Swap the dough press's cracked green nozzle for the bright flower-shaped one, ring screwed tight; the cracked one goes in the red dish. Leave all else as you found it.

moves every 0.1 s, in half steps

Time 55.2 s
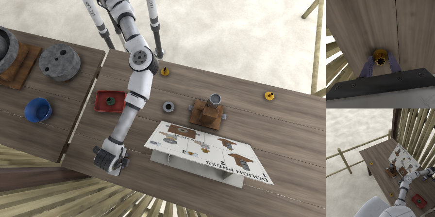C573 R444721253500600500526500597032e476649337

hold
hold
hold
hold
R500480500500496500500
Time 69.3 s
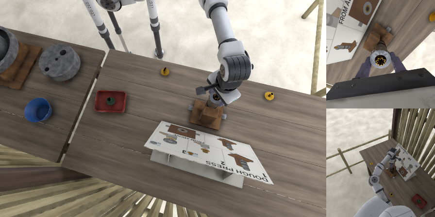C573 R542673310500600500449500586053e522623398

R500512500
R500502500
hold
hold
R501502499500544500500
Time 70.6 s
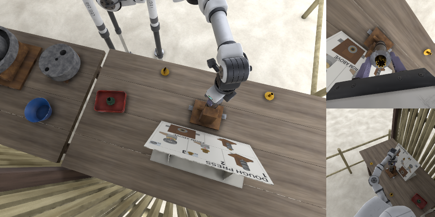C573 R542674310501600501584499555053e524628398

R501502499497606503500
R501502499497606503500
R501502499497608503500
R501502499497608503500
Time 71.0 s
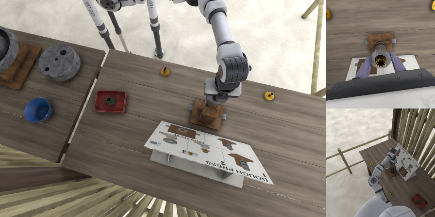C573 R542674310501600500598499478053e524630398

R503502500500606503500
R503502500500606503500
R503502500500608503500
R503502500501608501500
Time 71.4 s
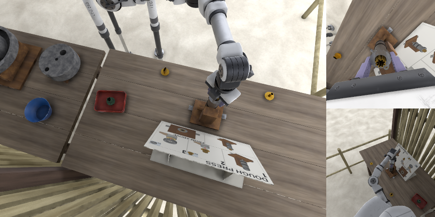C573 R542674310500600499552499414053e525633398

R503502500500606500500
R503502500500606500500
R503502500500606500500
R503502500500606500500
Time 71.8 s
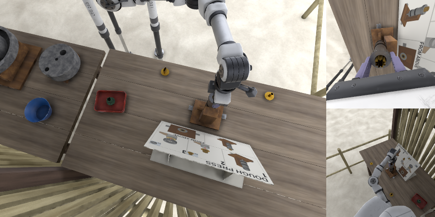C573 R542675310500600500475500403053e525634398

R503502500500608500500
R503502500500608500500
R503502500500600500500
R501502499500562500500
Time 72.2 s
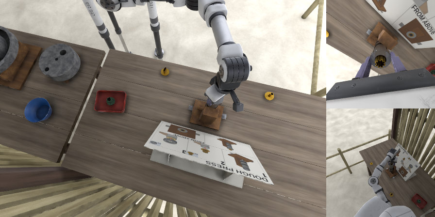C573 R542675310500600500414500449053e525635397

R501502499500522500500
hold
hold
R503502500500498500512
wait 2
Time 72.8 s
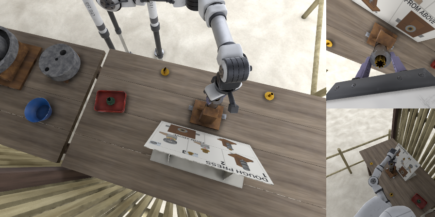C573 R542675310500600500409500458053e525635397

hold
hold
hold
R499498499500492500500
